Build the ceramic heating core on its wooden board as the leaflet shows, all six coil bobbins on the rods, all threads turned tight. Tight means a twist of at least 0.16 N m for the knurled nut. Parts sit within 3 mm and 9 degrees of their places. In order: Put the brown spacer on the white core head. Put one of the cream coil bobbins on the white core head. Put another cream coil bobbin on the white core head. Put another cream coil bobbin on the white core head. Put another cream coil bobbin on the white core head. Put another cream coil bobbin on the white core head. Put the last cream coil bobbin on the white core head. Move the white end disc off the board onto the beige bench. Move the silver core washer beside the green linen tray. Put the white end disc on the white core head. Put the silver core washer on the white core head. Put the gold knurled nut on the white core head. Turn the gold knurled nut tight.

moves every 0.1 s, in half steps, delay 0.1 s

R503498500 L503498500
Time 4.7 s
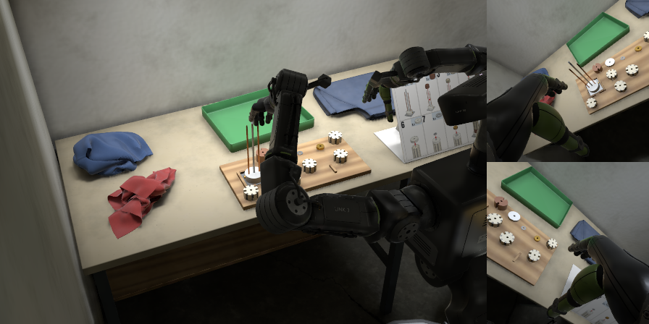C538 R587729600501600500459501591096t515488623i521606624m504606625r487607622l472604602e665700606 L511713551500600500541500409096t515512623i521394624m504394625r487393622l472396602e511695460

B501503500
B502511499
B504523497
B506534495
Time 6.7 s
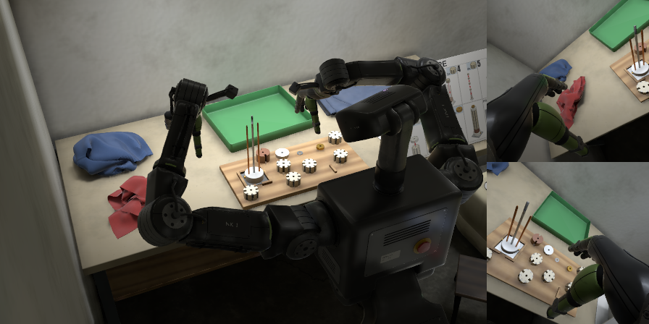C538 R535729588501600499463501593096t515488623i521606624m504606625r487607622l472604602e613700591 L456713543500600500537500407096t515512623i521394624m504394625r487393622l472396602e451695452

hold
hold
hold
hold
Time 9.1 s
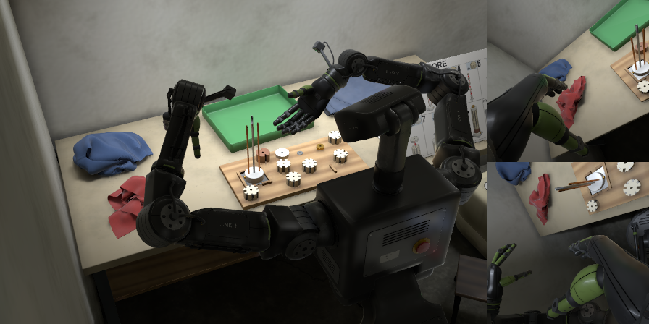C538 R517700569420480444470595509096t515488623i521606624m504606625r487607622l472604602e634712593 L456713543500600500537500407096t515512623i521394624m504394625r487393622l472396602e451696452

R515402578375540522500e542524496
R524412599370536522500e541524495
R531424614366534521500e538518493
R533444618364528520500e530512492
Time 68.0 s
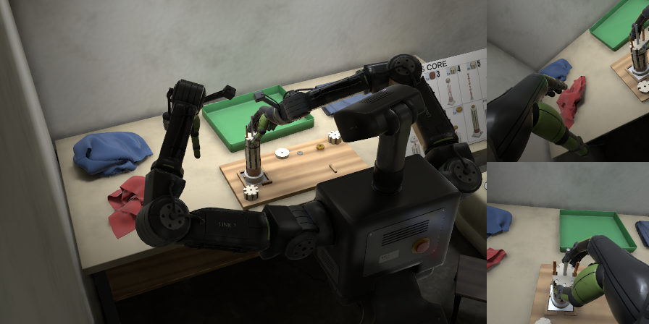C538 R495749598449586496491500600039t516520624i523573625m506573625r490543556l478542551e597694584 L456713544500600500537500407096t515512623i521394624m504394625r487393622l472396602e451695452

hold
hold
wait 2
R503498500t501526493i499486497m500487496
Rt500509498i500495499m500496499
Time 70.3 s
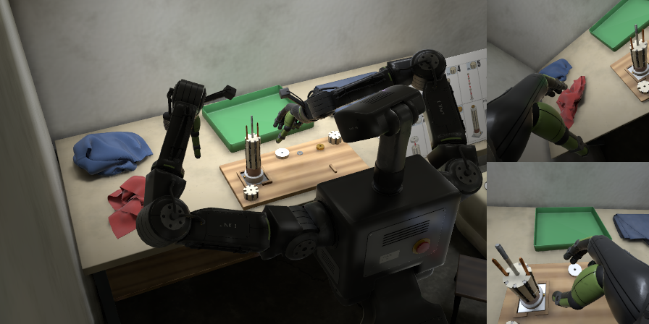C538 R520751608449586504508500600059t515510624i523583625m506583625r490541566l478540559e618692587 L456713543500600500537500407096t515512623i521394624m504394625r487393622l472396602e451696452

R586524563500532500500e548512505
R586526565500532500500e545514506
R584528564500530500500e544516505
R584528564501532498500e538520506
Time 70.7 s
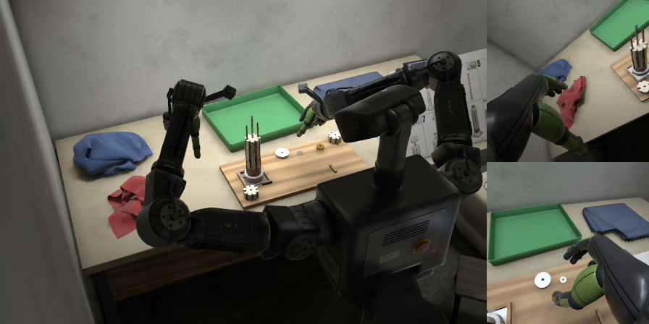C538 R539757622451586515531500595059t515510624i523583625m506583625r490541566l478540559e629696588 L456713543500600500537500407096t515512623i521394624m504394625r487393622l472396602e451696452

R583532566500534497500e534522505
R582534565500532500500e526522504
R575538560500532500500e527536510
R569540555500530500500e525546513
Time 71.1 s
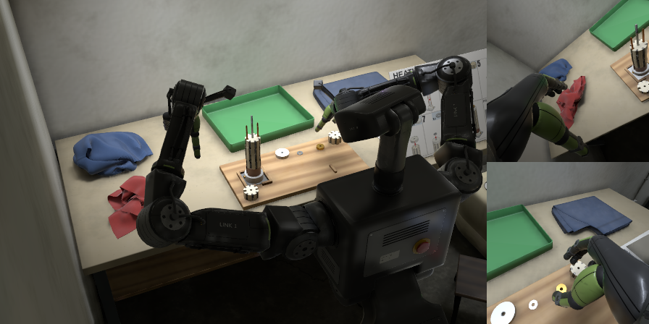C538 R556765637457586526553500585059t515510624i523583625m506583625r490541566l478540559e636702590 L456713543500600500537500407096t515512623i521394624m504394625r487393622l472396602e451696452

R549542538500524500500e511540513
R529534521501516498500
R511520508
hold
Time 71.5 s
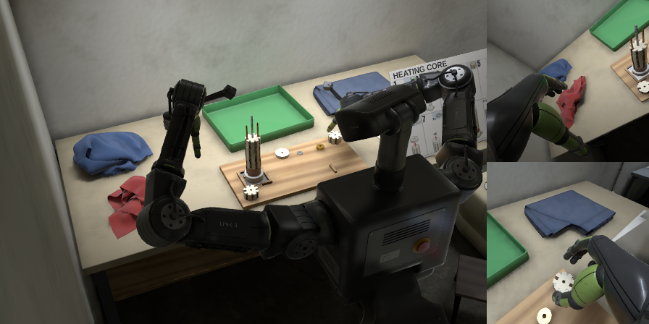C538 R566773645462587532565500576059t515510624i523583625m506583625r490541566l478540559e637708592 L456713544500600500537500407096t515512623i521394624m504394625r487393622l472396602e451696452

hold
hold
R502512497e502518504
R501526496e504534508
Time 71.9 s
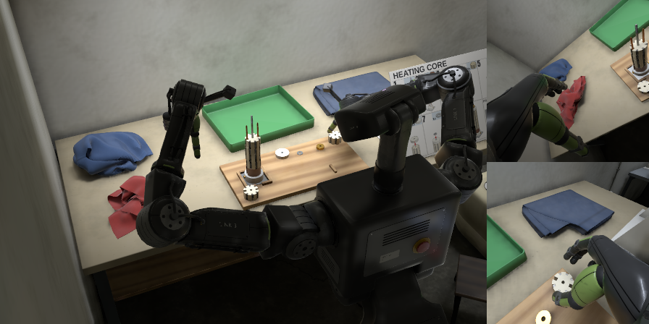C538 R566774645463587533565500576059t515510624i523583625m506583625r490541566l478540559e637708592 L456713543500600500537500407096t515512623i521394624m504394625r487393622l472396602e451696452

R501532498
R501530498
R501530498
R501524498
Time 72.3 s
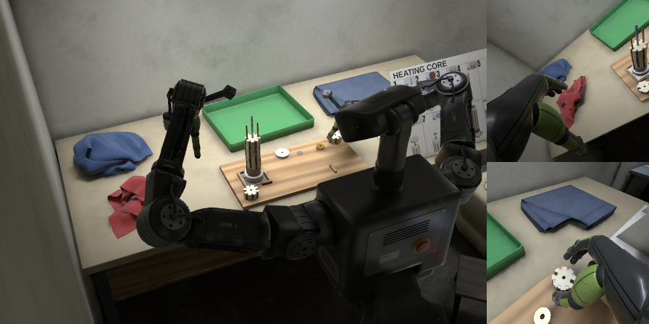C538 R565781644463587533565500576059t515510624i523583625m506583625r490541566l478540559e636715594 L456713544500600500537500407096t515512623i521394624m504394625r487393622l472396602e451696452

hold
R503502500
hold
hold
R501498498t500505500i500495500m500495500
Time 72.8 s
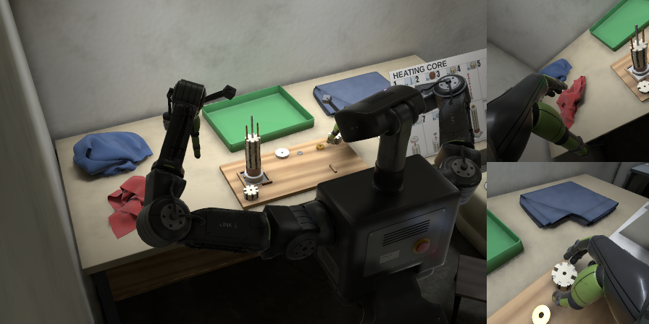C538 R565784644463587533565500576059t515510624i523583625m506583625r490541566l478540559e636716594 L456713544500600500537500407096t515512623i521394624m504394625r487393622l472396602e451696452

hold
Rt500505500m500495500
Rt500504500i500495500m500495500
Rt500504500i500495500m500495500
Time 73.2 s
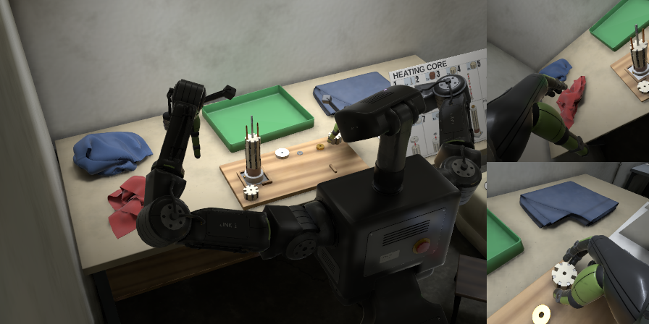C538 R565784644463587533565500576048t515515624i523578625m506577625r490541566l478540559e636716594 L456713544500600500537500407096t515512623i521394624m504394625r487393622l472396602e451696452

Rt500504500i500495500m500495500
Rt500504500i500495500m500495500
Rt500501500i500499500m500499500
Rt501513498i500494499m500494498r500500499l501500499
Rt502526494i499488497m500489496r500500497l501500497
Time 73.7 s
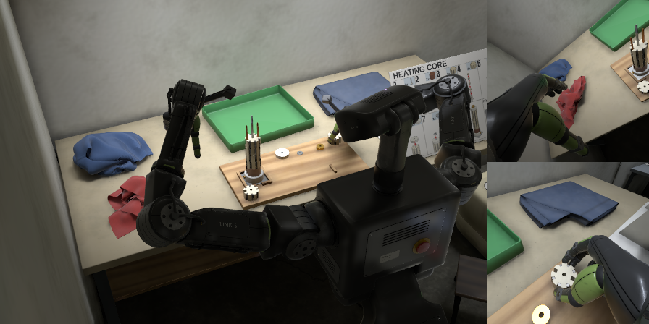C538 R565784644463587533565500576042t515517624i523574626m506573626r490541566l479540559e636716594 L456713544500600500537500407096t515512623i521394624m504394625r487393622l472396602e451696452

Rt503535490i499483496m499484494
Rt502533490i498484496r500500497
R503490500t503534489i498482495m499483494r500500497l500500498
R503476500l500500498
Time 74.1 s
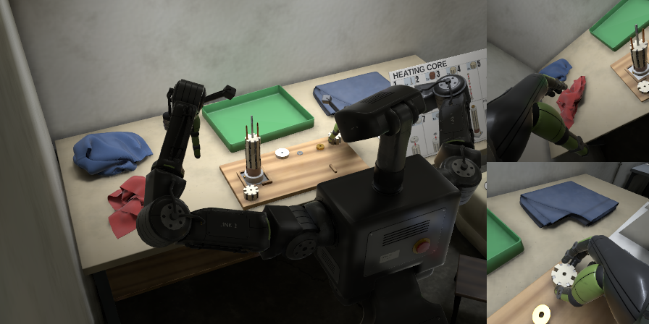C538 R565784644463587533565500576038t515520624i524573625m505573625r490541562l479540556e636716594 L456713544500600500537500407096t515512623i521394624m504394625r487393622l472396602e451696452

R496456495502494501500r500500497l500501498
R487440488499486502500r500501497l500501498e513468489
R475430477499476502500e512462487
R462424467500470500500r500501497l500501498e509462487
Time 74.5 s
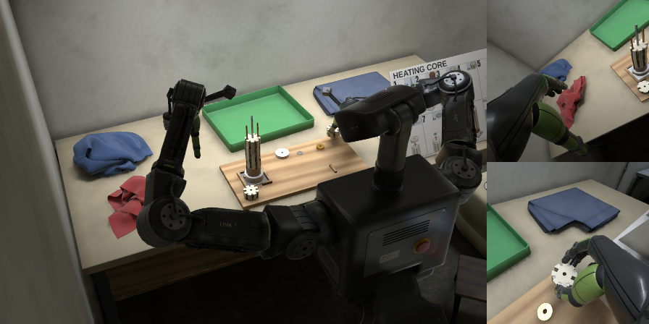C538 R563774643460587530560500580038t516520624i524573625m505573625r490541559l479541554e638712593 L456713544500600500537500407096t515512623i521394624m504394625r487393622l472396602e451696452

R452424460500466500500e504466488
R446428458500464500500e500468490
R445434457500462500500t502533489r500501499l500501499e495468489
R443434456500462500500e491472491
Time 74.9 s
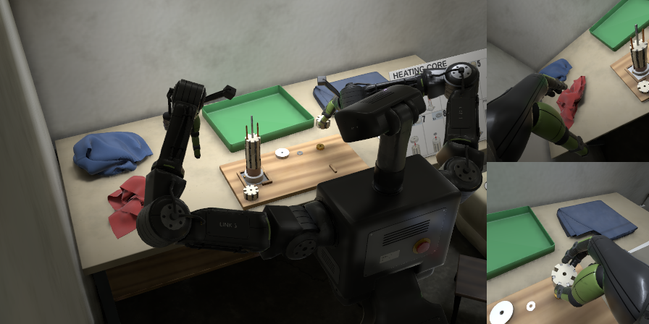C538 R550757633453587517534500594038t515520624i524573625m505573625r490542557l478542552e639702589 L456713544500600500537500407096t515512623i521394624m504394625r487393622l472396602e451696452

R443438456500464500500e488478493
R443438456500464500500e485476494
R443440456500464500500e482478494
R443440456499464502500e479480495
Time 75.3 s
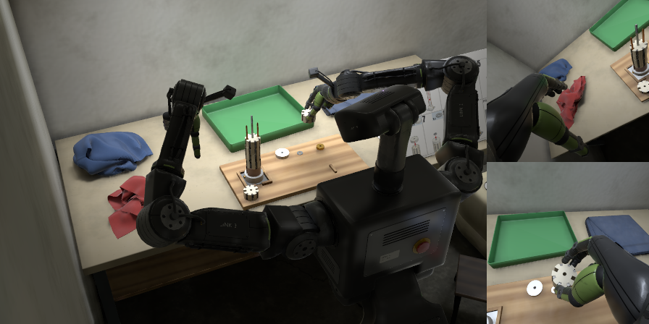C538 R537744623451587504507500600038t515520624i524573625m505573625r490542556l478542551e635697588 L456713543500600500537500407096t515512623i521394624m504394625r487393622l472396602e451696452

R443442456499464502500
R443442456500464500500
R441444455500464500500
R440444456499464502500
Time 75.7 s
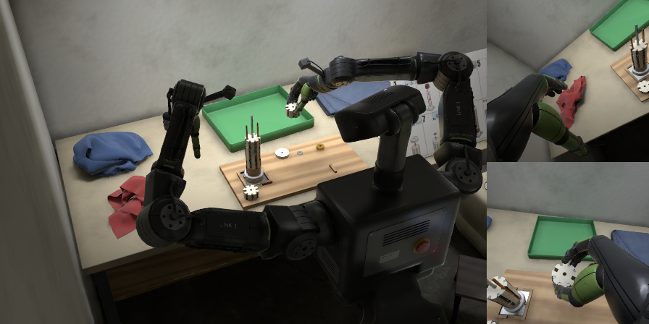C538 R524732613452587490480500598038t515520624i524573625m505573625r490542556l478542551e629694588 L456713543500600500537500407096t515512623i521394624m504394625r487393622l472396602e451696452

R444448459499466502500e460488498
R447452461500468500500
R456462465502472501500
R469476475500480503500
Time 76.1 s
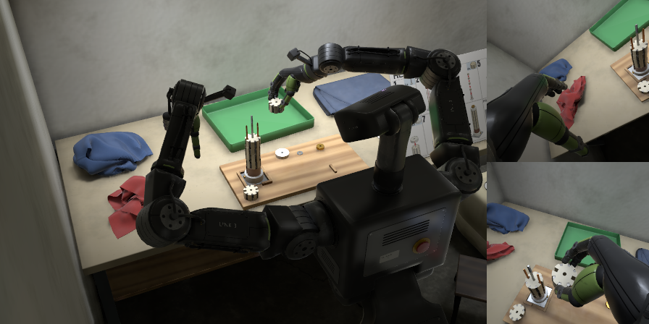C538 R513722605455587480459500591038t515520624i524573625m505573625r490542556l478542551e622692587 L456713543500600500537500407096t515512623i521394624m504394625r487393622l472396602e451696452

R482488487499488502500
hold
R501496498
hold
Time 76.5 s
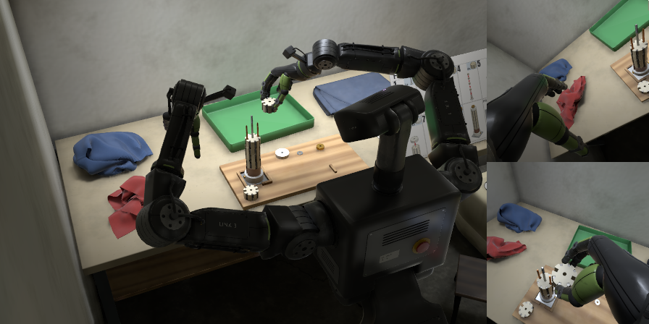C538 R509720602456587476453500588038t515520624i524573625m505573625r490542556l478542551e618693588 L456713544500600500537500407096t515512623i521394624m504394625r487393622l472396602e451695452

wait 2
R488498496
R471498492502498501500
R454498489
R446500485
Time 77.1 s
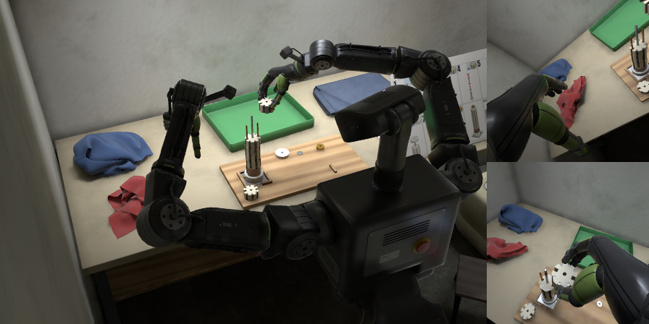C538 R506721602456587476452500588038t515520624i524573625m505573625r490542556l478542551e615693587 L456713544500600500537500407096t515512623i521394624m504394625r487393622l472396602e451696452

R458504486502500501500e457492488
R475506489e474494491
R492506494
R500512497
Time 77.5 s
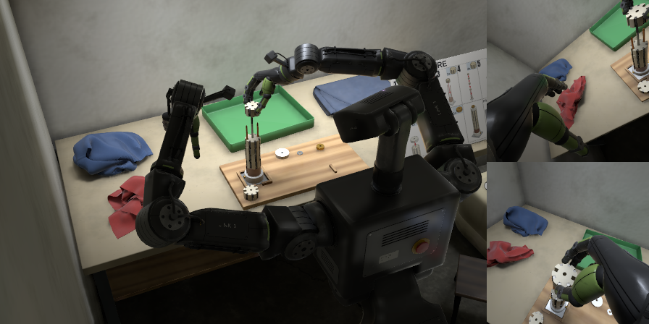C538 R496722599456587477452499588038t515520624i524573625m505573625r490542556l478542551e606692586 L455713543500600500537500407096t515512623i521394624m504394625r487393622l472396602e451695452

R503514500
R503512500
hold
hold
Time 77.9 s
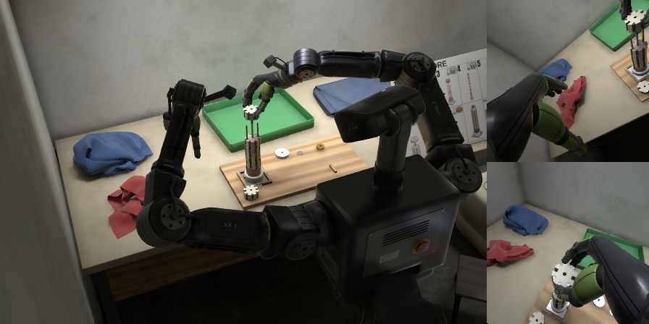C538 R496725599456587477452499588038t515520624i524573625m505573625r490542556l478542551e606694586 L456713544500600500537500407096t515512623i521394624m504394625r487393622l472396602e451696452

hold
hold
hold
R503514500
R503530500
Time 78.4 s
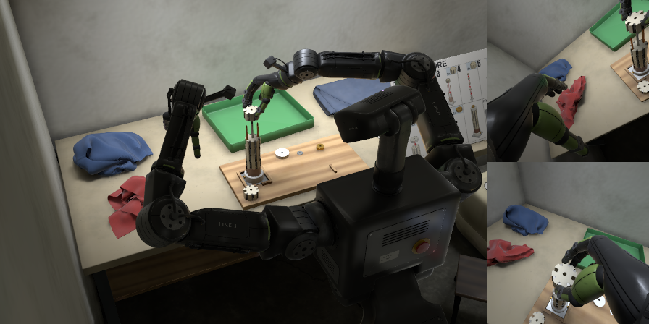C538 R496726599456587477452499588038t515520624i524573625m505573625r490542556l478542551e606694587 L456713543500600500537500407096t515512623i521394624m504394625r487393622l472396602e451696452

R504536498
R504534498
R503546500
R503554500t503534489i497481495m501483495e497516508
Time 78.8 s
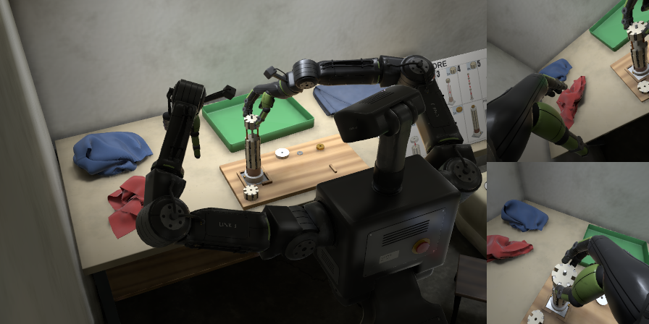C538 R496734599456587477452499588038t515520624i524573625m505573625r490542556l478542551e606697588 L456713544500600500537500407096t515512623i521394624m504394625r487393622l472396602e451696452

R503546500
R503530500
R504514498
hold
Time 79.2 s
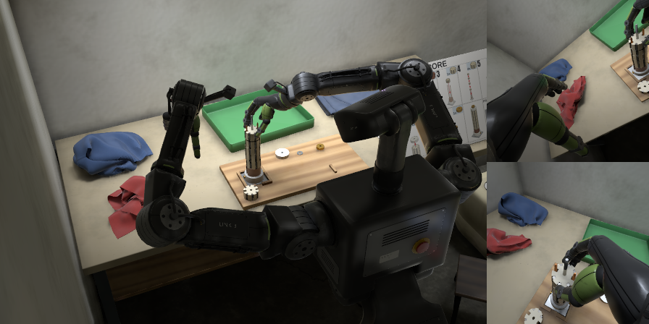C538 R496743599456587477452499588038t515520624i523573625m506573625r490542556l478542551e606700590 L456713544500600500537500407096t515512623i521394624m504394625r487393622l472396602e451696452

hold
Rt501518496i499490498m500491498
R503498500t501500500i500499500m500499500
Rt500498500i500502500m500502500
Rt500496500i500504500m500504500
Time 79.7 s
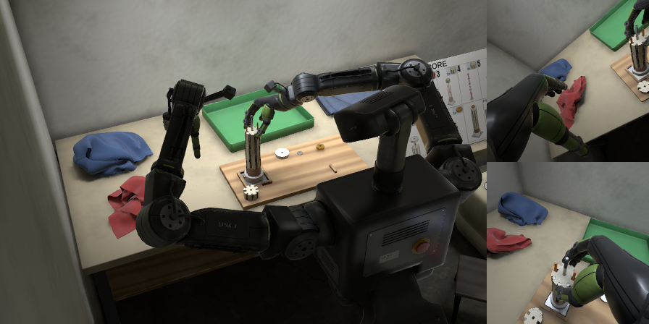C538 R496743599456587477452499588042t515517625i523574625m506574626r490542556l478542551e606700590 L456713544500600500537500407096t515512623i521394624m504394625r487393622l472396602e451696452

Rt500490500i500511500m500510500r500499502l500499501
Rt500490500i500511500m500511500r500499504l501498505
Rt500494500i500506500m500507500l500498503
Rt500499500m500502500r500499506l501498505
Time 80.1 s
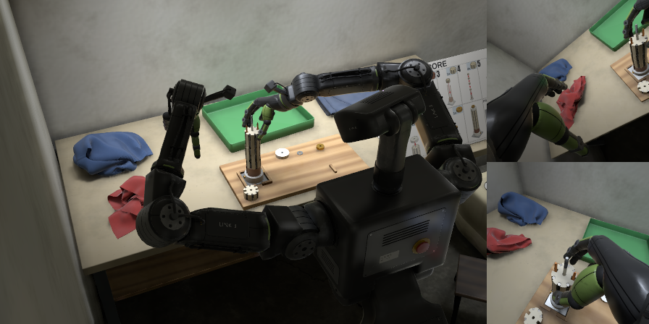C538 R496743599456587477452499588062t515508625i523585625m506584626r490541560l478540555e606700590 L456713543500600500537500407096t515512623i521394624m504394625r487393622l472396602e451696452

R512496504t500502500i500498500r500499505l500499504
R526494512r500499505
R543496516500504500500r500500502l500500502
R557500514500510500500r500500501
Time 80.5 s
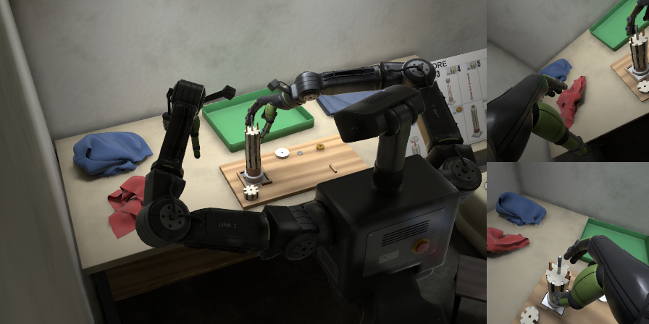C538 R500743601455587477453499588059t515510625i523583625m506584626r490540565l478539559e611700590 L456713544500600500537500407096t515512623i521394624m504394625r487393622l472396602e451695452

R560508499500520500500l501500501e544484497
R554522473499530502500e529476491
R541530454499536502500
R527536446499538502500
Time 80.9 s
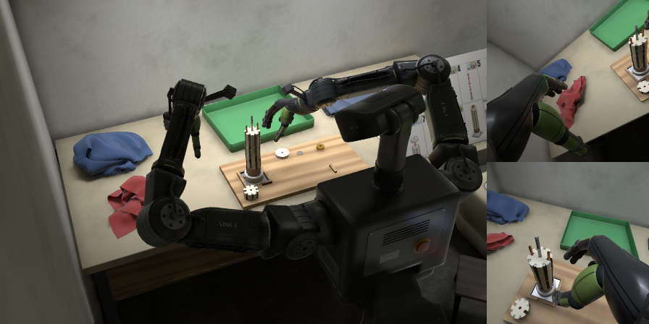C538 R511747597451586486472499596059t515510625i523583625m506584626r490540566l479539559e618697589 L456713543500600500537500407096t515512623i521394624m504394625r487393622l472396602e451696452

R516538445500538503500
R506538445500538503500
R495538446500538503500
R483540448500538503500
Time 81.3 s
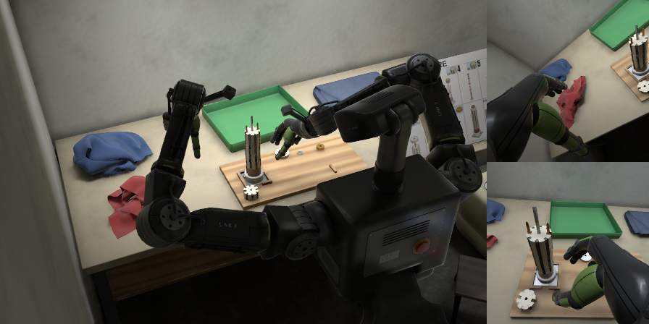C538 R513755587447585499496499600059t515510625i523583625m506584626r490540566l479539559e611696588 L456713543500600500537500407096t515512623i521394624m504394625r487393622l472396602e451696452

R470542453500538503500e395534485
R456542458500538503500e389562486
R445542467499536504500e393580481
R438542477499534504500e398592473
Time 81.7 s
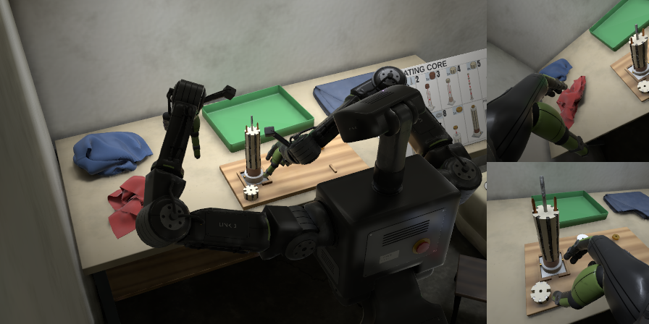C538 R503765578448584515528500596059t515510625i523583625m506584626r490540566l479539559e583707584 L456713543500600500537500407096t515512623i521394624m504394625r487393622l472396602e451695452

R446542485500530503500e420584471
R466538492500520503500e448568477
R484526498500512503500e472550487
R496510499
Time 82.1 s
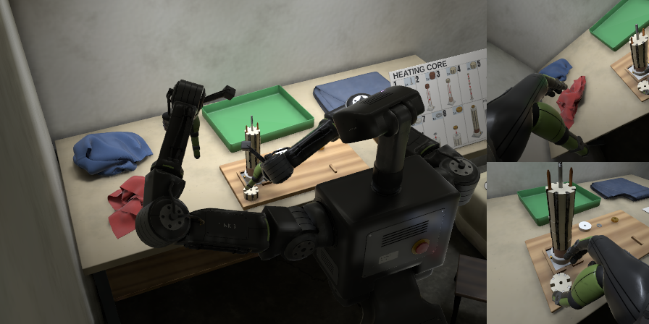C538 R494774576450583524544500590059t515510625i523583625m506584626r490540566l479539559e571722579 L456713543500600500537500407096t515512623i521394624m504394625r487393622l472396602e452695453

R500500500502500501500
hold
hold
R500512500e497522500
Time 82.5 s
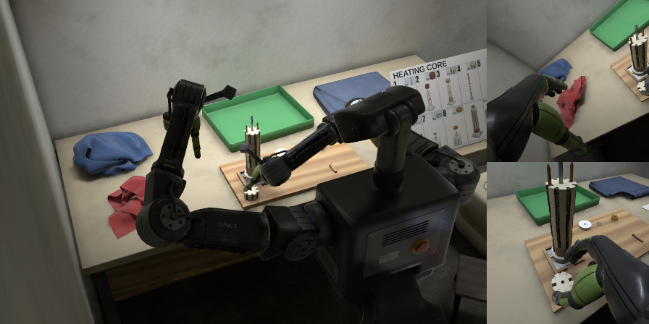C538 R494774576450583525544500590059t515510625i523583625m506584626r490540566l479539559e570723579 L456713543500600500537500407096t515512623i521394624m504394625r487393622l472396602e452695453

R498526499e496542499
R498532499e497552500
R500530500e498554499
R500524500e501544498
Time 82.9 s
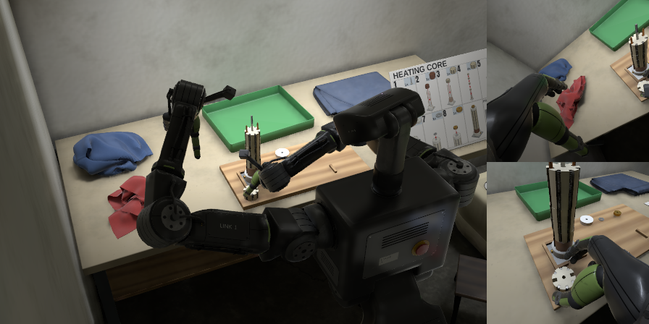C538 R493780576450583524544500590059t515510625i523583625m506584626r490540566l479539559e570730579 L456713543500600500537500407096t515512623i521394624m504394625r487393622l472396602e452696453

R502524501e500532497
hold
R504504498
hold
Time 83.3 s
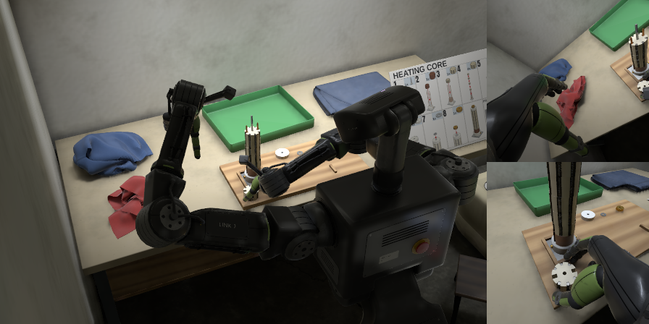C538 R493784576450583525544500590059t515510625i523583625m506584626r490540566l479539559e570737579 L456713543500600500537500407096t515512623i521394624m504394625r487393622l472396602e451695452

R503498500
Rt500505500i501495500m500495500
hold
Ri500495500m500495500
Rt500504500i500495500m500494500
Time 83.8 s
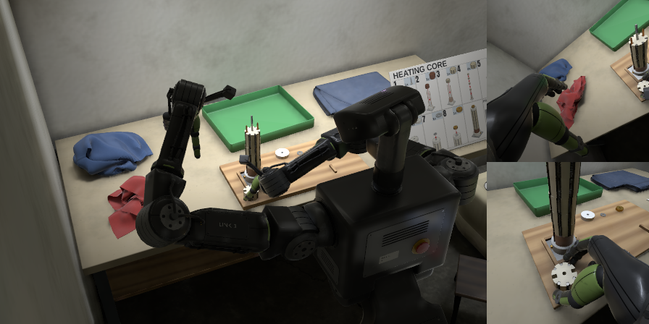C538 R493784576450583525544500590052t515513625i524580625m506580626r490540566l479539559e570737579 L456713543500600500537500407096t515512623i521394624m504394625r487393622l472396602e451695452

Rt500504500i500495500m500494500
Rt500504500i500495500m500494500
Rt500504500i500495500m500494500
Rt500505499i499497499m500497498
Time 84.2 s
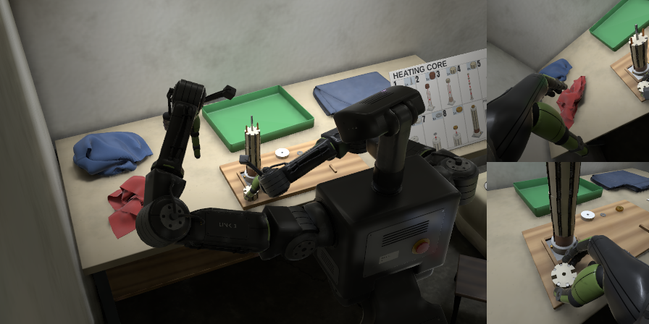C538 R493784576450583525544500590042t515517625i524574626m506574626r490540566l479539559e570737579 L456713543500600500537500407096t515512623i521394624m504394625r487393622l472396602e451695452

R501498498t501519496i499492498m500491497r500500498l500500498
Rt502531491i498486496m499486494r500500497
R501496498t503534490i499484497m499484495l500500497
R503484500t503534489i498483496m499483494r500500497e498502499
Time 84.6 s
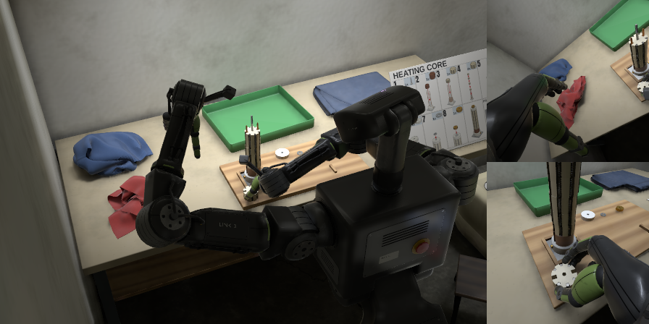C538 R493784576450583525544500590039t515519624i524573625m506573625r490540563l479539557e570737579 L456713543500600500537500407096t515512623i521394624m504394625r487393622l472396602e451695452

R504468501t503533490i498482496r500500497l501501498e502498501
R513448499499498502500m500482494l501501498e505482506
R520430500r500500497l501501498
R528418503500496500500
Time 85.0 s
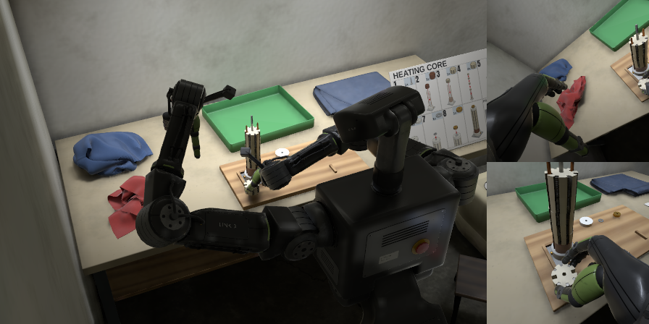C538 R495776576449583524543500590038t515519624i523573625m505572625r491540561l479540555e571736580 L456713544500600500537500407096t515512623i521394624m504394625r487393622l472396602e452695453

R536408509501494498500t503534489m500483494r499500497l500500498e529424518
R538406516501494498500e538390516
R537406520500494500500r500501498l500500498e547380510
R535408523500492500500e556384501
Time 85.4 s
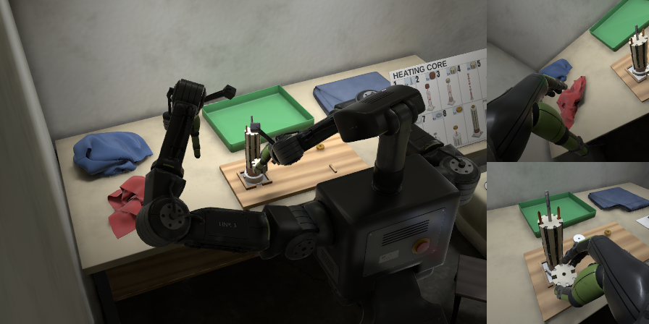C538 R502754579449583522539500592038t515519624i524573625m506572625r490540558l479540553e581714585 L456713544500600500537500407096t515512623i521394624m504394625r487393622l472396602e451695452

R533406526500492500500e560400497
R530406530498490499500r499501499l500501499e557434500
R526406532498488499500e555456503
R521412535500488500500e548468503
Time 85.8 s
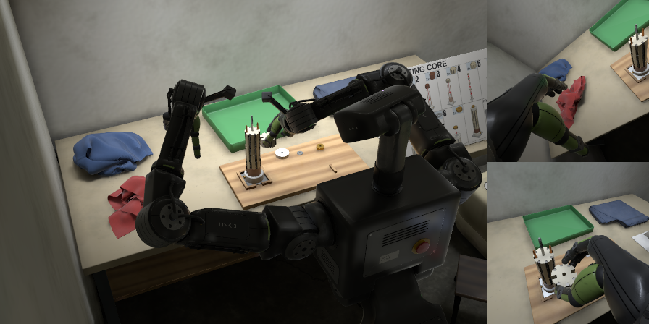C538 R508734585447583517532500595038t515519624i524573625m506572625r490541556l479541551e594698585 L456713543500600500537500407096t515512623i521394624m504394625r487393622l472396602e451695452

R515420533500490500500t502534489r500502499e537474500
R503440527500490500500
R494462518502492501500
R496482509
